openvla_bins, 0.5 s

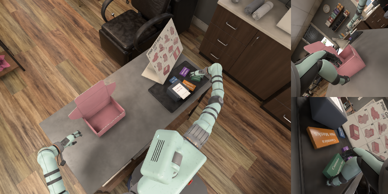R 403 -154 1494, 0 31 95, -97 -25 8, 68, tips 13 -1 104, 18 80 106, 4 80 105. L -404 248 1118, 21 12 97, -55 83 2, 40, tips 13 -13 105, 18 -65 105, 3 -65 105. Base. Camera 1252, 4 -46 -89

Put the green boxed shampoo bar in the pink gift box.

128 128 128 128 128 128 161 129 142 128 128 119 128 128 127 128 128 128 128 128 128 128 125 128 128 128 128 128 128 128 128 128 128 128 128
